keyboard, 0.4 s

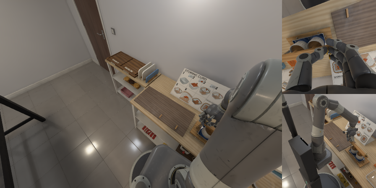R 459 642 257, 0 100 0, -48 0 88, 0, tips 0 -16 175, 30 -1 173, 0 7 178, -30 15 178. Base. Camera 836, 0 79 61, 100 0 0

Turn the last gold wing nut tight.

> w2 e7 middle 0 -1 -1
